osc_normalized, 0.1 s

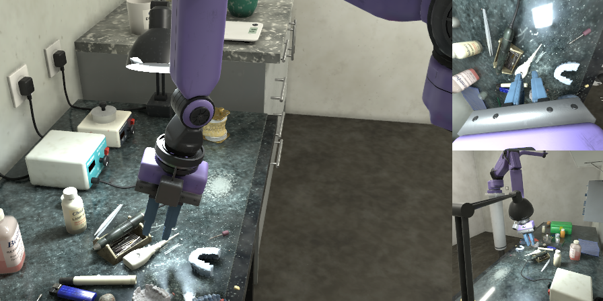R 525 40 66, 21 19 -96, -71 -65 -28, 19. Camera 7 426 583, 59 -62 -51, -72 -69 0

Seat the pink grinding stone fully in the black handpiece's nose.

[-0.038, -0.039, 0.000, -0.042, -0.007, 0.194, 0.55]
